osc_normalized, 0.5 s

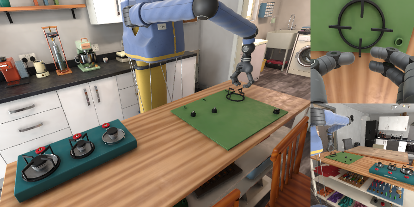R 649 270 83, 0 -1 -100, -100 5 0, 27, tips 0 -26 159, 15 24 160, -15 24 160. Base. Camera 1282 -838 584, -76 46 -47, 55 83 -7

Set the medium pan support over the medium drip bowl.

[0.001, -0.006, -0.017, 0.000, 0.000, 0.000, 0.65, 0.000, 0.000, 0.000, 0.000, 0.000, 0.000, 0.000, 0.000, 0.000, 0.000, 0.000, 0.001]
